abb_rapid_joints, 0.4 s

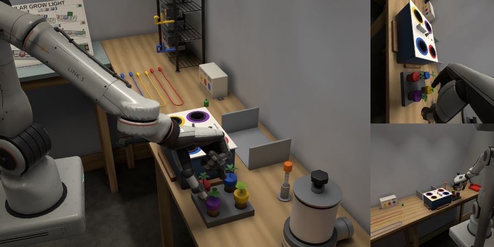R joints 35 -6 130 -110 -44 59, 528 -191 124, 34 -35 -87, 71 71 0, 44, tips 21 22 177, 21 112 178, 8 62 105, -14 57 94, -31 56 84. Torso joints 470. Base. Camera 303 -970 800, 17 83 -52, 97 -22 -3
MoveAbsJ [35.1,-6.2,129.6,-109.7,-43.8,58.9], vmax, fine, tool0;
g_MoveTo 44.0;
Set_thumb [21.2,21.6,176.8];
Set_index [21.0,111.7,177.8];
Set_middle [8.4,61.9,105.1];
Set_ring [-13.8,57.2,93.9];
Set_little [-30.5,55.6,84.2];
Set_torso [470.3];
Set_base [0.0,0.0,0.0];

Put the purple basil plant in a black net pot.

MoveAbsJ [35.1,-5.8,130.0,-108.9,-43.3,57.5], vmax, fine, tool0;
g_MoveTo 42.6;
Set_thumb [21.3,24.9,176.8];
Set_index [21.0,109.3,177.8];
Set_middle [8.3,61.9,104.7];
Set_ring [-13.9,57.2,94.0];
Set_little [-30.2,55.6,84.3];
